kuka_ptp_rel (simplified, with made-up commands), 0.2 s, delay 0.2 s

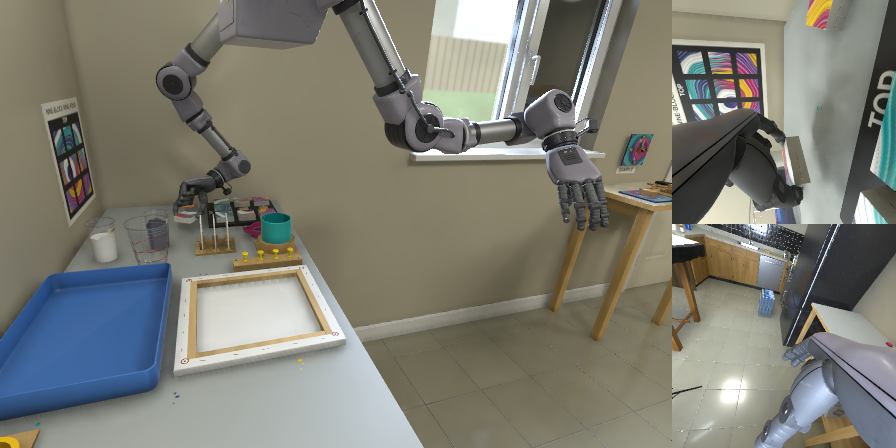R joints 29 2 67 -36 -97 119, 557 -412 251, 28 -10 -95, -47 -88 -5, 96, tips 15 -12 123, 26 105 124, 5 106 125, -16 106 122, -40 102 103. L joints -49 20 87 44 -100 134, -191 314 53, -31 -73 -61, 94 -31 -10, 34, tips 14 -13 124, 23 -80 125, 5 -44 65, -12 -41 57, -27 -39 52. Torso joints 782. Base. Camera -204 -852 474, 39 84 -37, 92 -39 6

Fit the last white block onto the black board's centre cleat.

L: PTP_REL {A1 1.16, A2 -2.88, A3 1.38, A4 -10.02, A5 -3.06, A6 -4.87}
L: GRIP(18.7)
